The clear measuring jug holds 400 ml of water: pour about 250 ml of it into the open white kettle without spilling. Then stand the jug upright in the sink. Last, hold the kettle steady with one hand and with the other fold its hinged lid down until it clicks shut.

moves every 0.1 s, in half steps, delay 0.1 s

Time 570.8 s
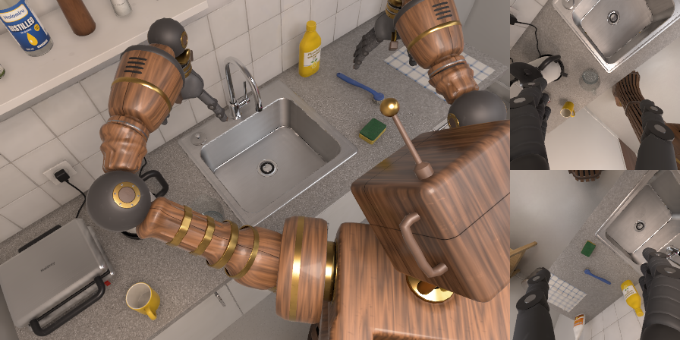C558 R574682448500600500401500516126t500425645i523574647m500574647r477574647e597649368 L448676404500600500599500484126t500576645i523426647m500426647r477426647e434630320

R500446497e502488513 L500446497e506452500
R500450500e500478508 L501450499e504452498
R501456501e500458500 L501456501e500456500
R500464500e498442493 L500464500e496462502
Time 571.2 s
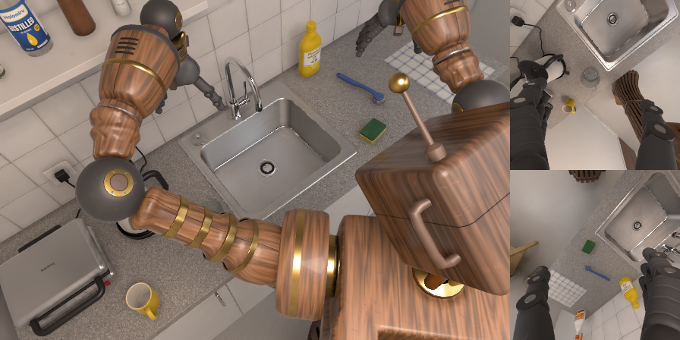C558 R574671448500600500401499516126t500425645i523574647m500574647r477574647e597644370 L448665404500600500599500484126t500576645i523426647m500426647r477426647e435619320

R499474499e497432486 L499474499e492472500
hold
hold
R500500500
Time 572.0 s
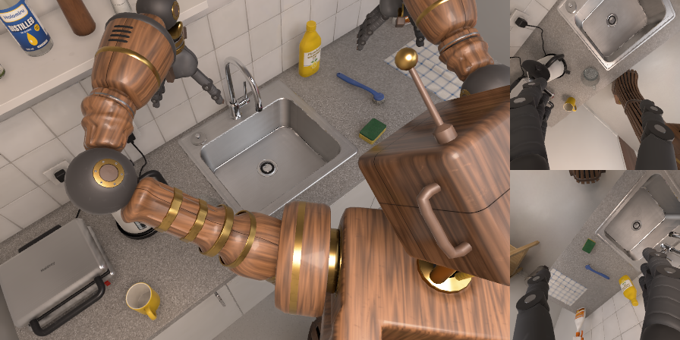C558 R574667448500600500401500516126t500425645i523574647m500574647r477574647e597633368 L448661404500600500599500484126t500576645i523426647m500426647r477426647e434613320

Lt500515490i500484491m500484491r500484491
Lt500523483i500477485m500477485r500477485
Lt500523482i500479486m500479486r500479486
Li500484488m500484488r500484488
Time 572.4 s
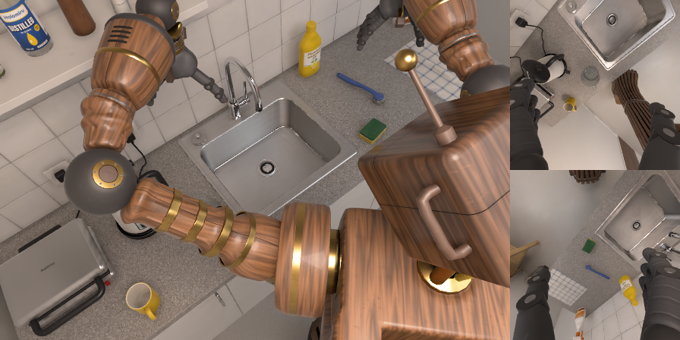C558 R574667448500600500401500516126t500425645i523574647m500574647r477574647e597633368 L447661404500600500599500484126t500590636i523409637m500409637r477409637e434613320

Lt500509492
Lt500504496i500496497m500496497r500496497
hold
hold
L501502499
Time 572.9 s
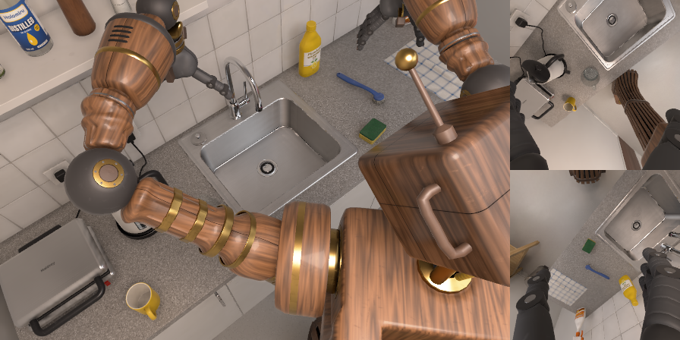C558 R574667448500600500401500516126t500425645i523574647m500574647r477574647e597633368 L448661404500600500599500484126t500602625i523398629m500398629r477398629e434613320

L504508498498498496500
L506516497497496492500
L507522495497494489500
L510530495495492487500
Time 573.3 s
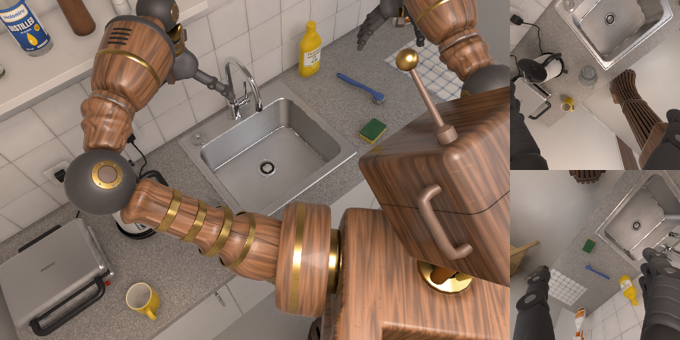C558 R575667448500600500401500516126t500425645i523574647m500574647r477574647e597633368 L448663404503600499599497486126t500602625i523398629m500398629r477398629e433615320

L514536494492490485500
L519540491491488481500
L524544489490488478500
L526548489488488478500
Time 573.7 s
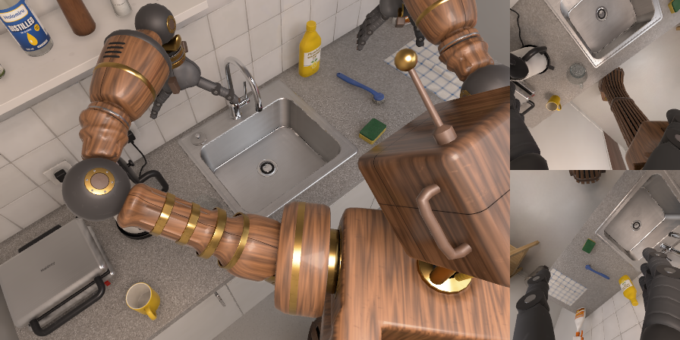C558 R574667448500600500401500516126t500425645i523574647m500574647r477574647e597633368 L452670402515599494599485494126t500602625i523398629m500398629r477398629e428623322

L531550487485488475500
L536550487483486474500
L540548485482486475500
L542546484480488474500
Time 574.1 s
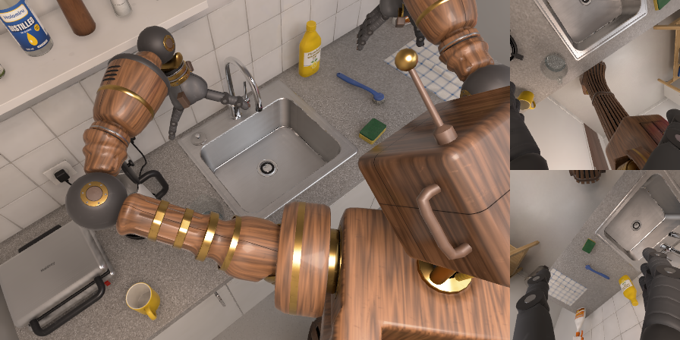C558 R574667448500600500401500516126t500425645i523574647m500574647r477574647e597633368 L459681400534593486594467506126t500602625i523398629m500398629r477398629e421638324

L546544482480490474500
L549540482479492476500
L549536479478492477500
L549532479478494477500
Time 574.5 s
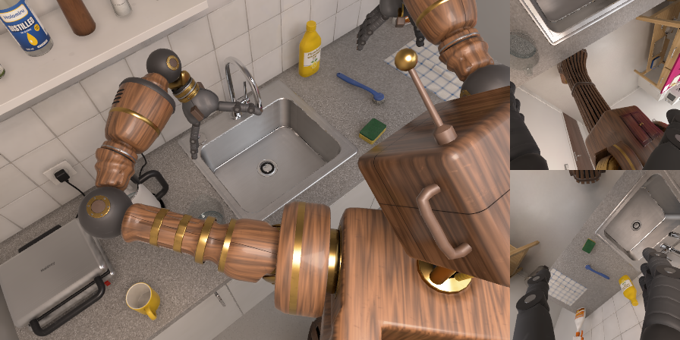C558 R574667448500600500401500516126t500425645i523574647m500574647r477574647e597633368 L469691396552582476585452520126t500602625i523398629m500398629r477398629e417656328

L549528482478494477500e501572517
L546524482478496480500e503566511
L544518481481498482500e508570512
L540514483481498485500e509566511
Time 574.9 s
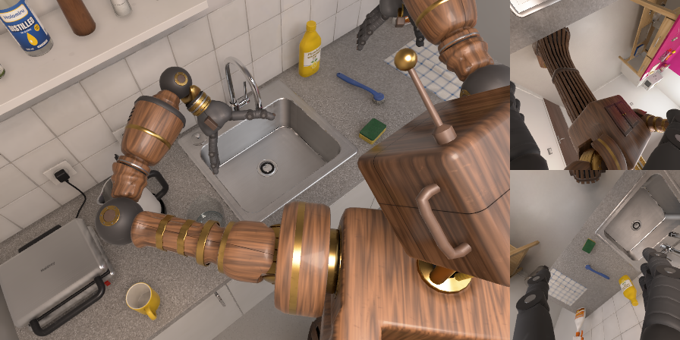C558 R574667448500600500401500516126t500425645i523574647m500574647r477574647e597633368 L480697392566567466575443533126t500602625i523398629m500398629r477398629e417674331

L536512484482500487500
L532508486487500488500
L526506486488500489500
L521504489490502493500
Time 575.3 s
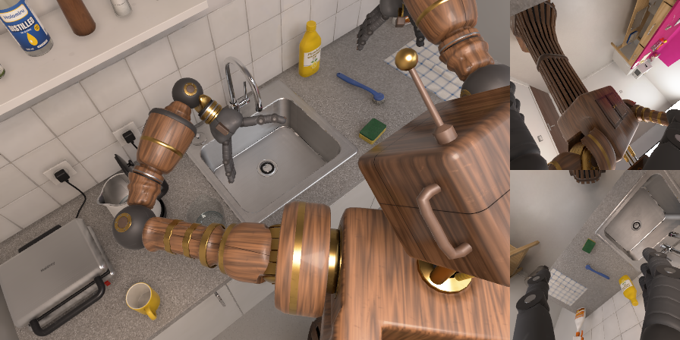C558 R574667448500600500401500516126t500425645i523574647m500574647r477574647e597633368 L488699388572555458569440540126t500602625i523398629m500398629r477398629e419686333

L515502492493502493500
L510502495496500496500
hold
hold
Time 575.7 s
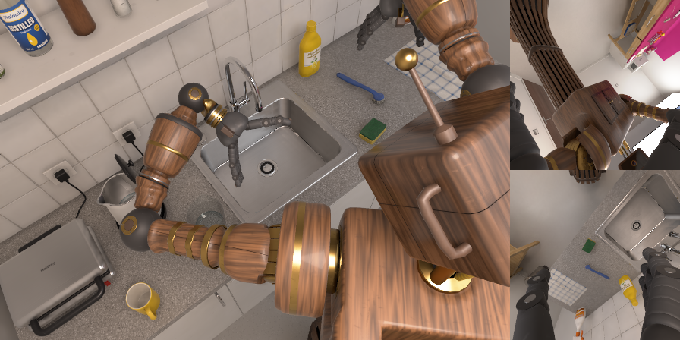C558 R574667448500600500401500516126t500425645i523574647m500574647r477574647e597633368 L491700386574549455567440544126t500602625i523398629m500398629r477398629e420692334

L501498499
hold
hold
L500498497494500497500t500491508i500510506m500510506r500510506
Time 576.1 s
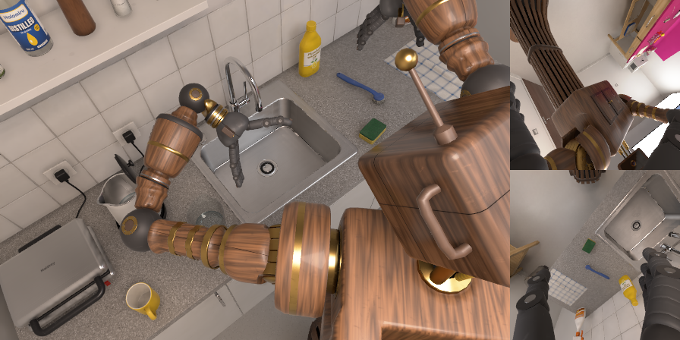C558 R574667448500600500401500516126t500425645i523574647m500574647r477574647e597633368 L492700386574549455567440544126t500602625i523398629m500398629r477398629e420692334

L501496493487498496500t500497503i500501501m500501501r500501501
L501494487477496493500t500490507i500504503m500504503r500504503
L498492485468494487500t500495504i500505502m500505502r500505502
L494494483457492482500t500495504i500508504m500508504r500508504
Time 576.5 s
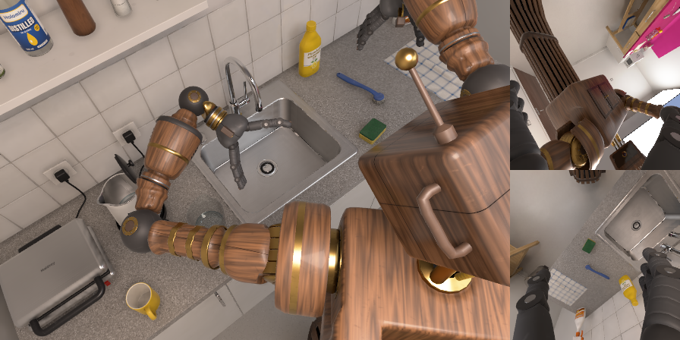C558 R574667448500600500401500516126t500425645i523574647m500574647r477574647e597633368 L492699384577540451563443553126t500596630i523401631m500401631r477401631e420693333

L488496484449492478500i500504502m500504502r500504502
L480498490446490476500t500497503i500504503m500504503r500504503
L474500496446488476500t500498501i500502501m500502501r500502501
L469506501448488474500t500488507i500508504m500508504r500508504
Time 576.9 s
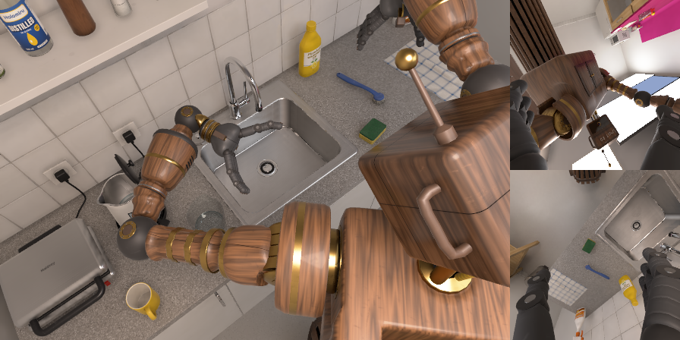C558 R574667448500600500401500516126t500425645i523574647m500574647r477574647e597633368 L489698382585506448550459576126t500593633i523408635m500408635r477408635e419693329

L465510506449486473500t500498502i500503502m500503502r500503502
L458514510451482474500t500489506i500506504m500506504r500506504
L451516512451482474500t500503499i500498500m500498500r500498500
R500496494 L444520508452480473500t500503498i500498499m500498499r500498499
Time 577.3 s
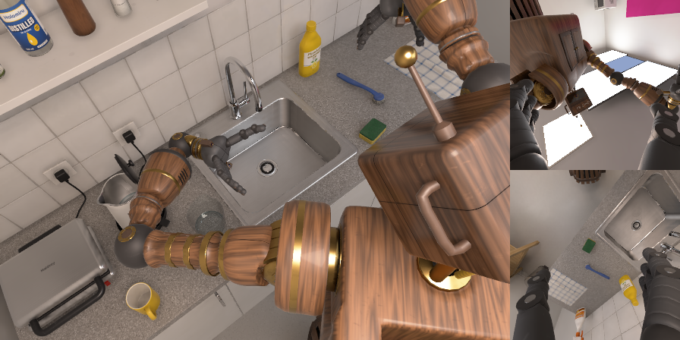C558 R575667448500600500401500516126t500425645i523574647m500574647r477574647e597632368 L480700385588471463534484593126t500586638i523414639m500414639r477414639e418693324

L438524509453476474500
R499498499 L430530515453474474500
R500502503 L426534519455474472500
L420534517455474472500
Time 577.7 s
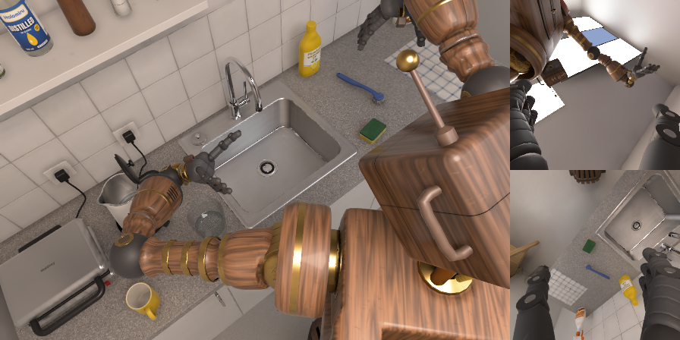C558 R575666448500600500401500516126t500425645i523574647m500574647r477574647e597633369 L466705388584446494516514598126t500590636i523411637m500411637r477411637e417692319

L416534510456472471500
L412536504458472469500
R501496496 L412536504459472468500
L410536504460474464500
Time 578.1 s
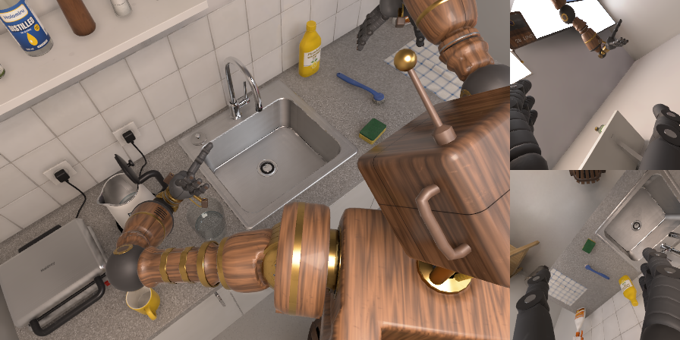C558 R574666447500600500401500516126t500425645i523574647m500574647r477574647e597632368 L446713391567433531502544590126t500590635i523411637m500411637r477411637e417692312

R502502504 L408536506463474461500
L408536500465476458500
L411534494468478455500
R498498496 L414534487471480452500
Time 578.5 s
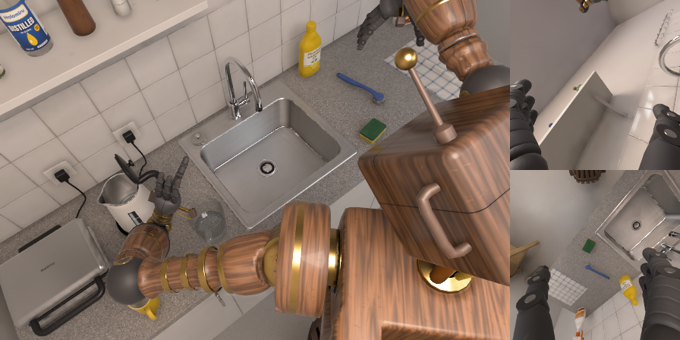C558 R574667448500600500401500516126t500425645i523574647m500574647r477574647e597634369 L425721393538430561504567574126t500590635i523411637m500411637r477411637e417694306

R500498494 L419532485475482447500
L426536487480484444500
L433538488483486444500
L440540486487488443500
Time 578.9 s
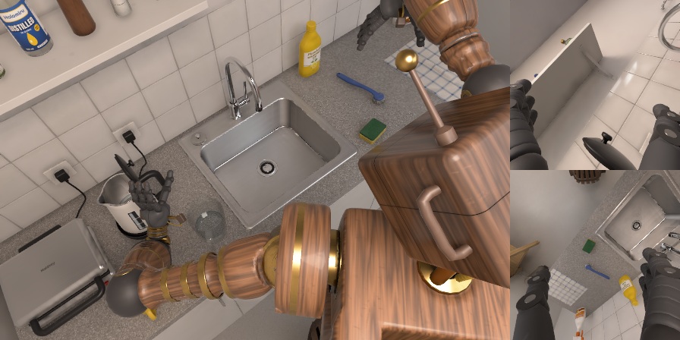C558 R574666447500600500401500516126t500425645i523574647m500574647r477574647e597632368 L407729390503435576523574563126t500590635i523411637m500411637r477411637e418695300

L447544484489488441500
L454546482493488442500
L460548482497490441500
L467550480500492441500
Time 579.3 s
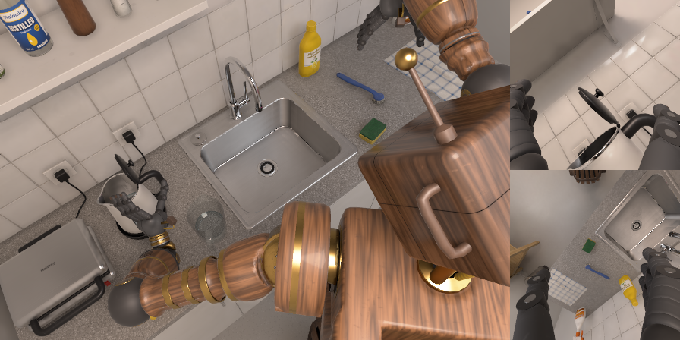C558 R574667448500600500401500516126t500425645i523574647m500574647r477574647e597632368 L395739387470446579549562561126t500590635i523411637m500411637r477411637e419697296

L472554480500492441500
L479558481503492440500
L485558481504492442500
L492556482506492446500
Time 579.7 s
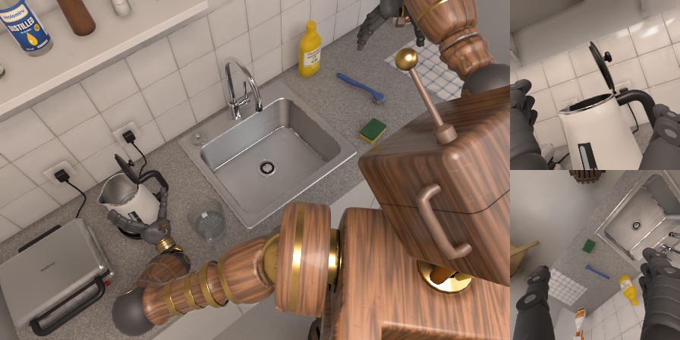C558 R574667448500600500401500516126t500425645i523574647m500574647r477574647e597632368 L388752383445465576568534565126t500590635i523411637m500411637r477411637e421700292

R501500499 L499552483506492452500
L504542487507494460500
L504532490504494469500
L504524493503496479500
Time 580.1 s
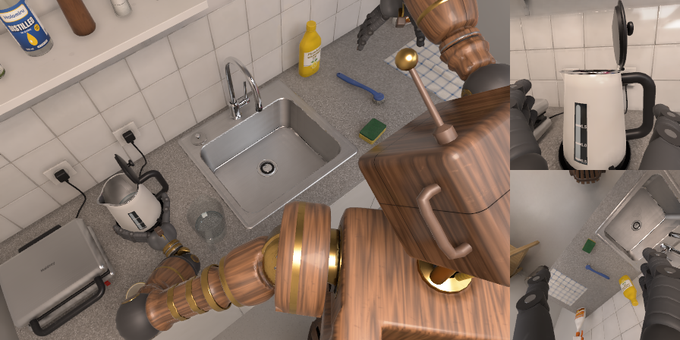C558 R575667448500600500401500516126t500425645i523574647m500574647r477574647e597632368 L388763379432482571572507570126t500590635i523411637m500411637r477411637e422703289

L501514496501498487500
R500498500
R500498500 L500500500
L501500499500500500500
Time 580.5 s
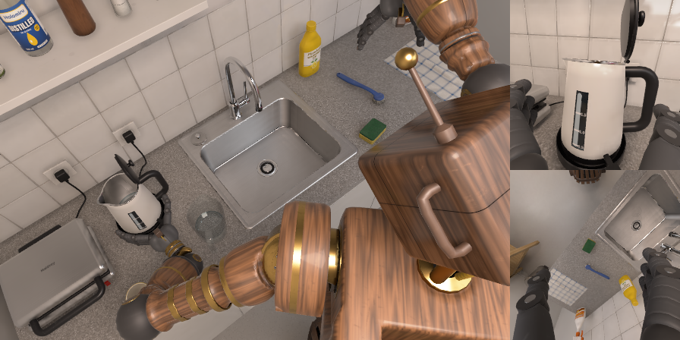C558 R574667448500600500401500516126t500425645i523574647m500574647r477574647e597632368 L388766379430488570571500571126t500590635i523411637m500411637r477411637e423703288

hold
hold
R500498497
hold
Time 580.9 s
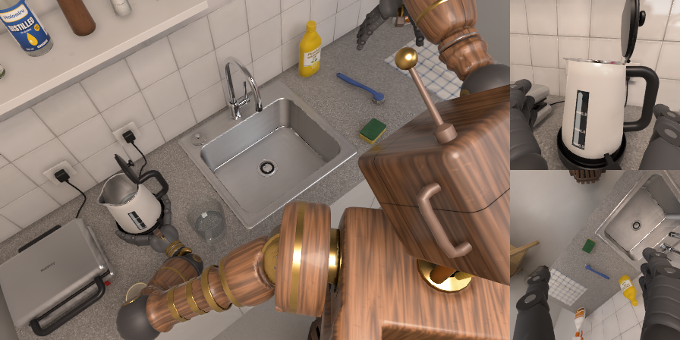C558 R574667448500600500401500516126t500425645i523574647m500574647r477574647e597633369 L388766378430488570571500571126t500590635i523411637m500411637r477411637e423703288

L501498501
hold
hold
L500498500
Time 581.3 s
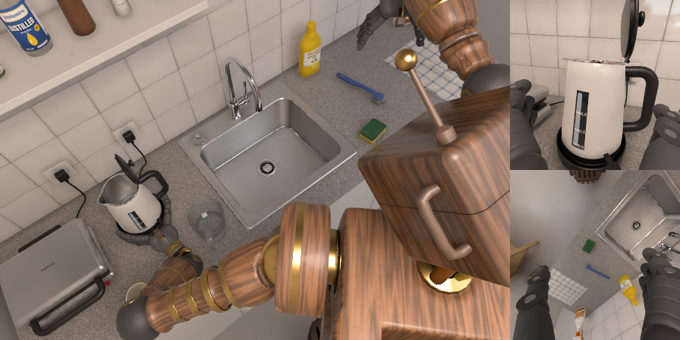C558 R574666448500600500401500516126t500425645i523574647m500574647r477574647e597632368 L388766378430488570571500571126t500590635i523411637m500411637r477411637e423703288

hold
L497498500t500500501i500501501m500501501r500501501
R498498496 L493498502t500491505i500506503m500506503r500506503
L486498509t500498501i500502501m500502501r500502501
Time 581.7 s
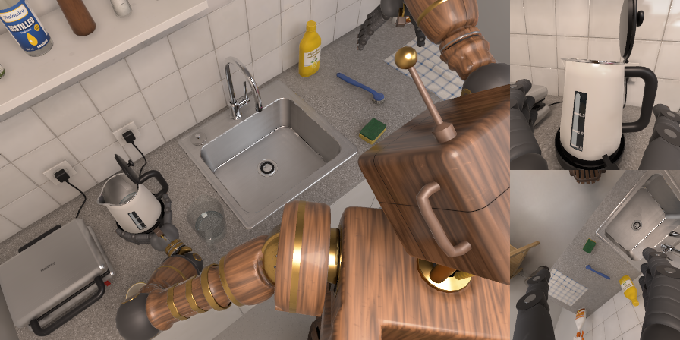C558 R575667448500600500401500516126t500425645i523574647m500574647r477574647e597632368 L388765379430488570571500570126t500591635i523411637m500411637r477411637e422703288

R499500499 L477498522t500488506i500507504m500507504r500507504
R500502503 L469498534t500502499i500500501m500500501r500500501
L461496540t500496502i500501501m500501501r500501501
L458494540t500504498i500498499m500498499r500498499
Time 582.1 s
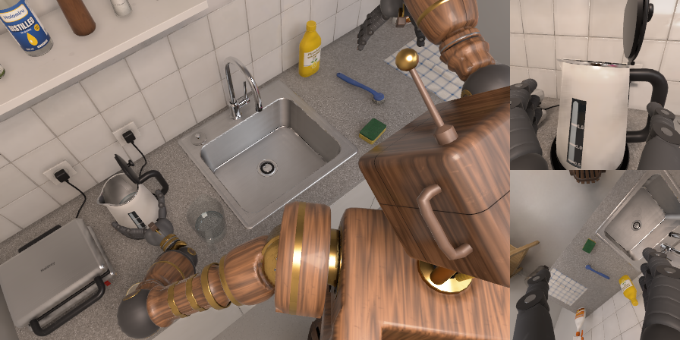C558 R575667448500600500401500516126t500425645i523574647m500574647r477574647e597632368 L382765385430488570571500571126t500584639i523416640m500416640r477416640e422704291

L459492539
R500498497 L468494533
R501498499 L476494527
L481496521
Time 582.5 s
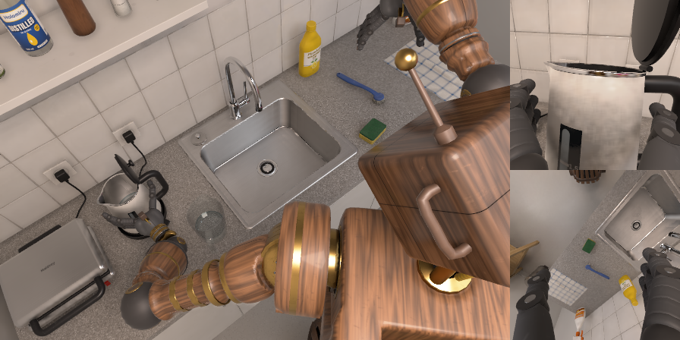C558 R574667448500600500401500516126t500425645i523574647m500574647r477574647e597632368 L374764393430488570571500571126t500587638i523414639m500414639r477414639e422706296

L488498513
L495498506
L499498501
hold
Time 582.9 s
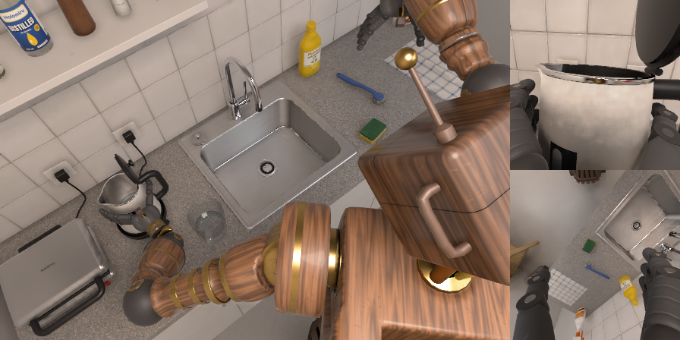C558 R575667448500600500401500516126t500425645i523574647m500574647r477574647e597632368 L372763396430488570571500571126t500587638i523414639m500414639r477414639e423707297

hold
Lt500497502i500504503m500504503r500504503
hold
Li500505503m500505503r500505503
Lt500498502i500505503m500505503r500505503
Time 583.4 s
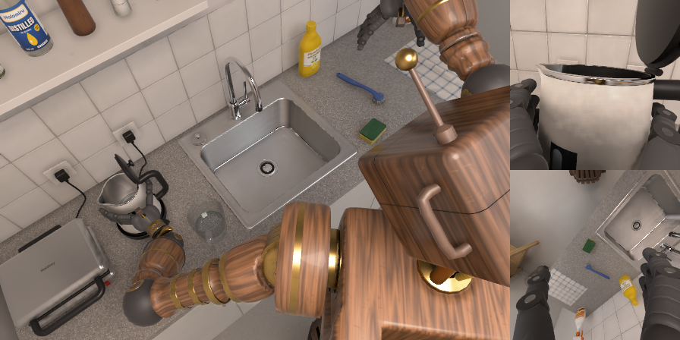C558 R575667448500600500401500516126t500425645i523574647m500574647r477574647e597632368 L372764395430488570571500571126t500585639i523416641m500416641r477416641e423707297

Lt500498502i500505503m500505503r500505503
Lt500497503i500504503m500504503r500504503
Lt500501500i500504503m500504503r500499500
Lt500501499i500505502m500505502
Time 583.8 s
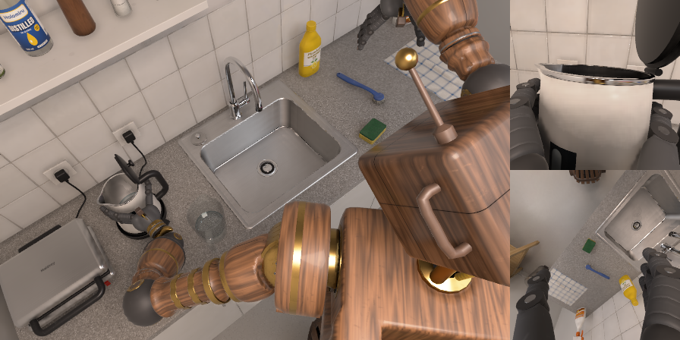C558 R575667448500600500401500516126t500425645i523574647m500574647r477574647e597632368 L372764395430488570571500571126t500584640i523421644m500421644r477420643e423707297

Lt500500499i500507502m500507502
R499498499 L497500500i500507501m500507501
R500500500 L500500503i500506500m500506500
Li500505500m500505500
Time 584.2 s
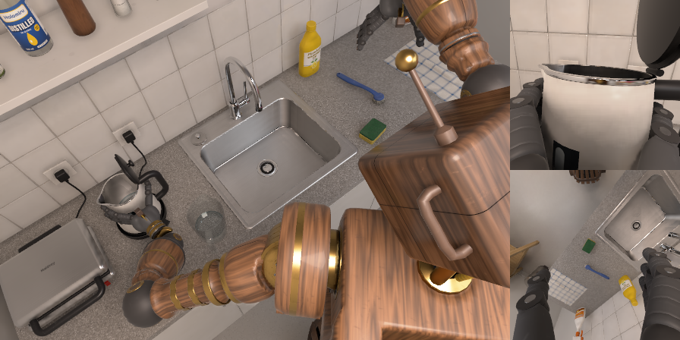C558 R574666448500600500401500516126t500425645i523574647m500574647r477574647e597633368 L372763395430488570571500571126t500585640i523429647m500429647r477419643e423707297

Li500504500m500499500
Li500505500
R501498499 Li500505500
Lt500485508i500506502m500510503r500509504
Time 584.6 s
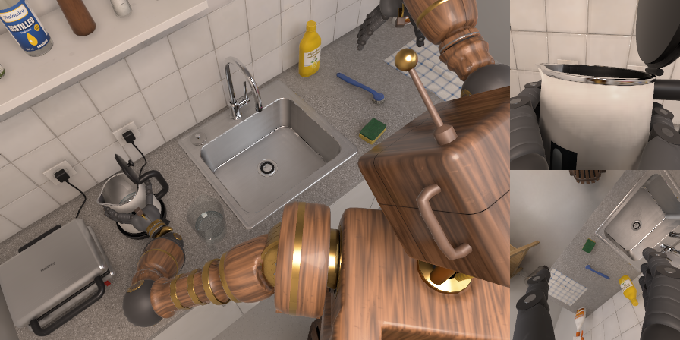C558 R574667448500600500401500516126t500425645i523574647m500574647r477574647e597632368 L372764395430488570571500571126t500584640i523434646m500428646r477419643e423707297

R500500500 Lt500472511i500512503m500517504r500516506
Lt500461511i500519504m500523504r500521507
Li500520503m500521503
Lt500467507i500525502m500525502r500520506
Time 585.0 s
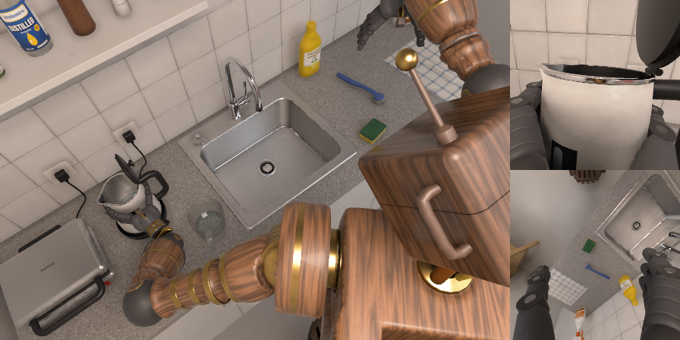C558 R575667448500600500401500516126t500425645i523574647m500574647r477574647e597632368 L372764395430488570571500571122t500572645i523435647m500432647r477426646e423707297

Li500526502m500526503
Lm500526503
hold
hold
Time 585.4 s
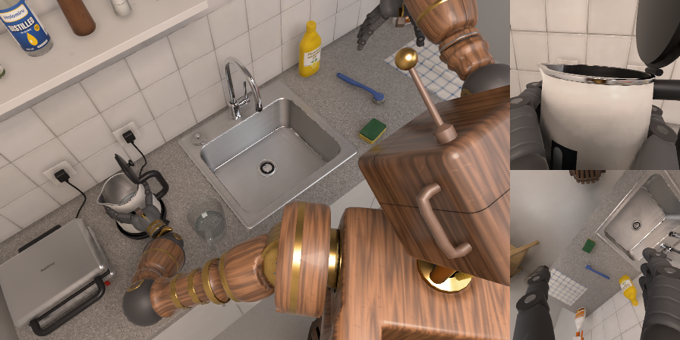C558 R575667448500600500401500516126t500425645i523574647m500574647r477574647e597632368 L372764395430488570571500571121t500572645i523436647m500433647r477427646e423707297

hold
L500492497t500470507
R500500503 L500484497
L500474500
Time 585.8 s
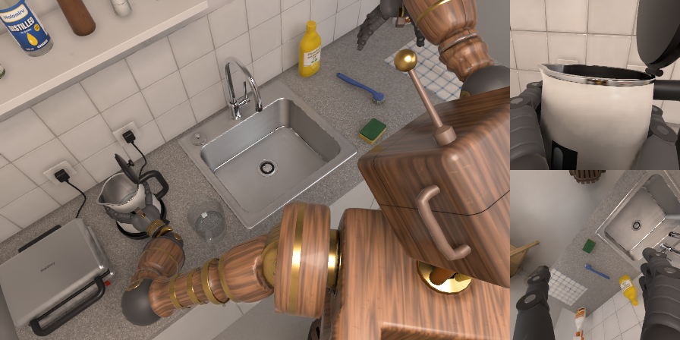C558 R574667448500600500401500516126t500425645i523574647m500574647r477574647e597633368 L372763395430488570571500571122t500573645i523436647m500433647r477427646e422706298

L501464501
R507496493 L504458501
L507452507
L508454524
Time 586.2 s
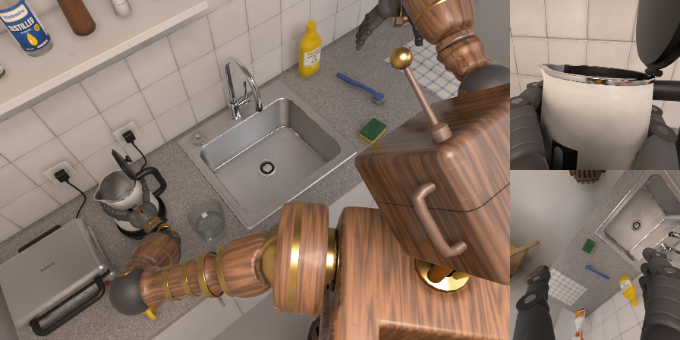C558 R574667448500600500401500516126t500425645i523574647m500574647r477574647e597633369 L371758396430488570571501571122t500573645i523436647m500433647r477427646e419698301

L512460543501502499500
L520462559501506499500t500470507m500526503r500517506
L531462566503508500500
L550460573503512500500
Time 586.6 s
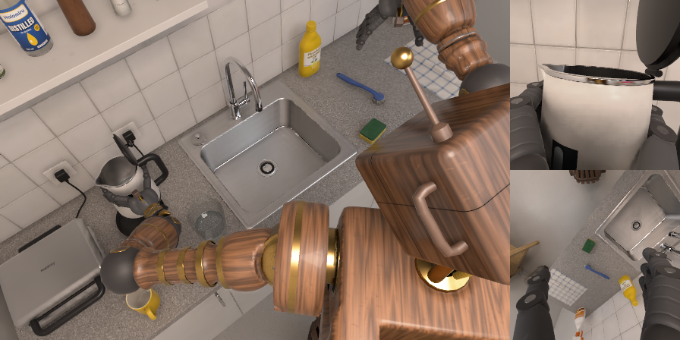C558 R574667448500600500401500516126t500425645i523574647m500574647r477574647e597632368 L374750406432488572573501568122t500573645i523436647m500434647r477427646e416689310

L567458575501516499500
R505496491 L581460571501520499500t500471507m500527503
L592464565501522499500
L600472559501524499500
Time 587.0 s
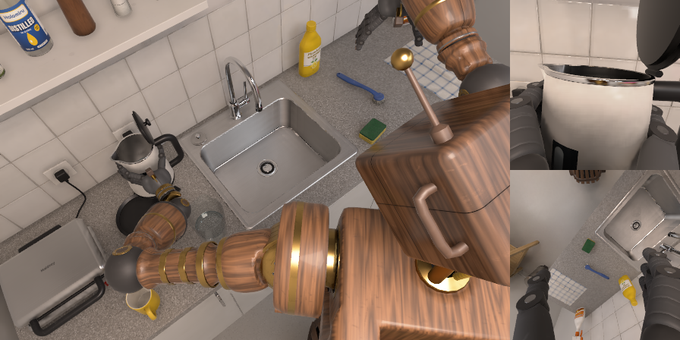C558 R573667448500600500401500516126t500425645i523574647m500574647r477574647e596632368 L389743422441488580580501560121t500573645i523436647m500434647r477426646e416692311

L609476553501526499500
L612480543501526499500
R505496494 L615482531501528499500
L617484520501528499500t500472507i500525502m500527503
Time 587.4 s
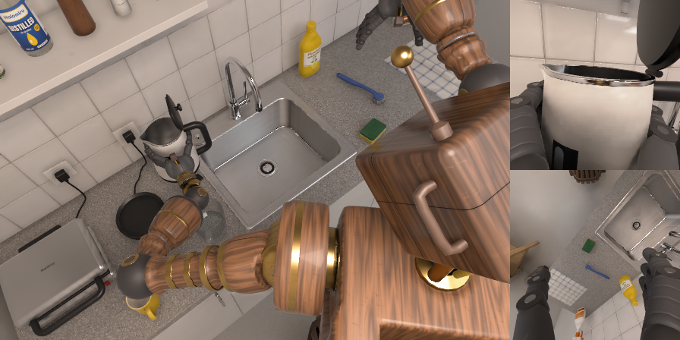C558 R574667449500600500401500516126t500425645i523574647m500574647r477574647e597633369 L412740434456488589590501544121t500573645i523437647m500434647r477426646e419701310

L617484514501530499500
L618488513501530499500
L619490511501530499500
R503498494 L618490507500530497500
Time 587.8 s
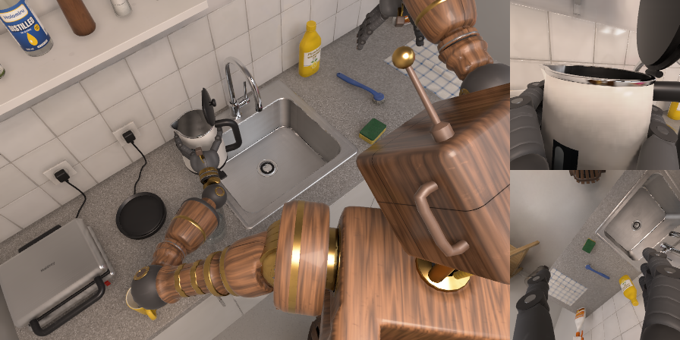C558 R574667448500600500401500516126t500425645i523574647m500574647r477574647e597633368 L438739438476488596597501524122t500574645i523437647m500434647r477427646e424712307

L619490506500530497500
L619492503501528499500
L619492506501528499500t500473507m500527503r500516505
L619494509500528497500
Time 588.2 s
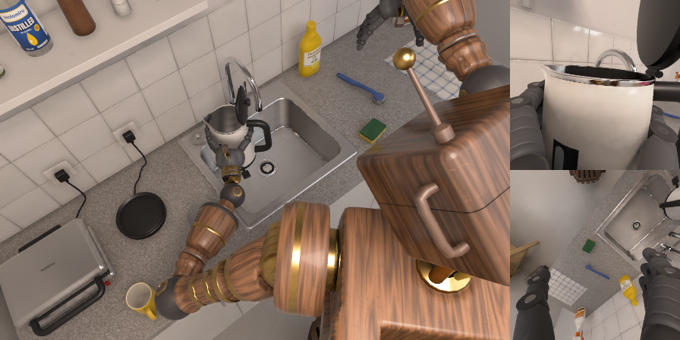C558 R574667448500600500401500516126t500425645i523574647m500574647r477574647e597633369 L463738440496487599600501504121t500574645i523437647m500434647r477427646e434726303

L621496507500528497500
L621498504499530499500
L621498504499530499500
L623500504500530497500
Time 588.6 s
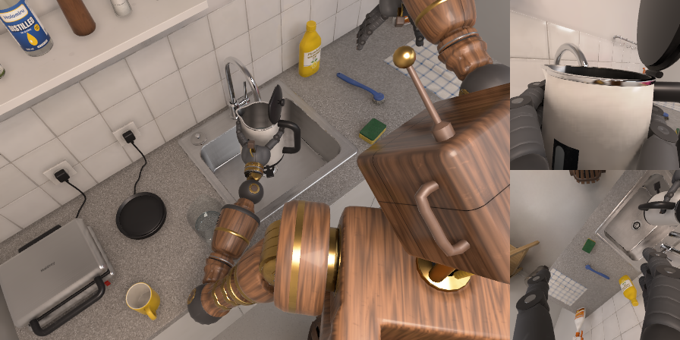C558 R574667448500600500401500516126t500425645i523574647m500574647r477574647e597633369 L488739442516488598599501484122t500574645i523438647m500435647r477428647e450741303

L622502503500532497500
L619506503500532497500
L618510502498534496500t500473507m500527503r500514504
L617514499498536496500
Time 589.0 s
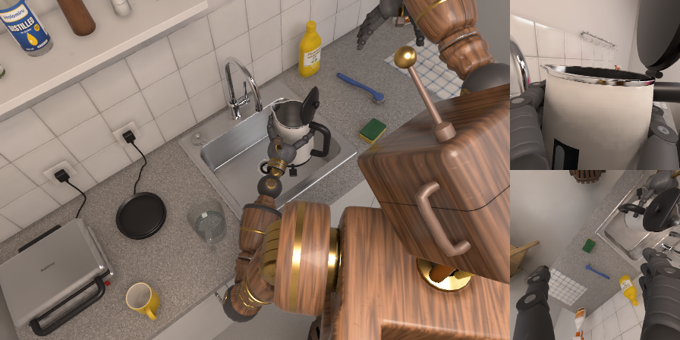C558 R575667448500600500401500516126t500425645i523574647m500574647r477574647e597632368 L514742444537488592593501463121t500574645i523438647m500435647r477428647e470753306

L616516497500538497500
L614518496500540497500
R498496493 L613518498499542499500
R501498496 L612524502497542497500
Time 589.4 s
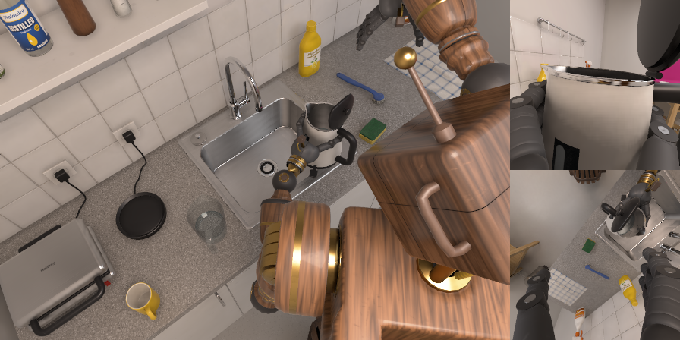C558 R574667448500600500401500515126t500425645i523574647m500574647r477574647e596632368 L539747444560487579580501440121t500575644i523439648m500436647r477429647e488758312

L605528504497542497500t500474507m500527503r500511504
L588526499499536499500
L568522494499528499500
L548520492497520497500
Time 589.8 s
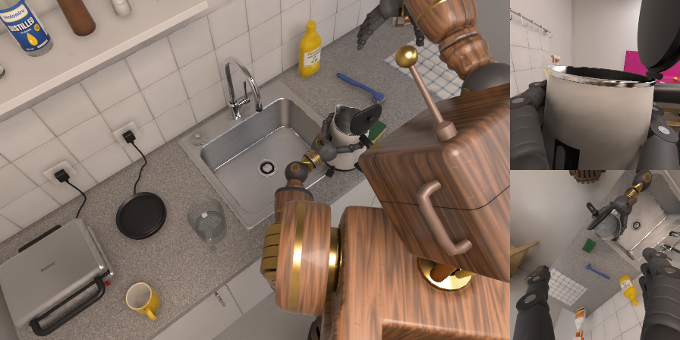C558 R575667449500600500401500516126t500425645i523574647m500574647r477574647e597632368 L560755444579488560561502421121t500575644i523439648m500436647r477429647e500758323

R498494490 L534516490497514497500
L519514491499508499500
R498498496 L510512492499504499500
L504504496499502499500
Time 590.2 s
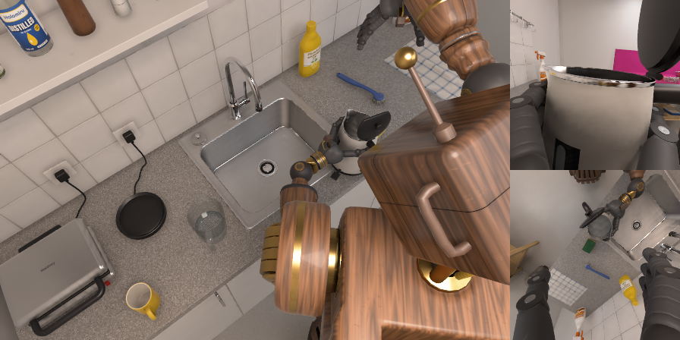C558 R574667448500600500401500516126t500425645i523574647m500574647r477574647e597632368 L566760443584488553554501416121t500575644i523439648m500436648r477429647e504757327

L503496497
hold
hold
R500494492
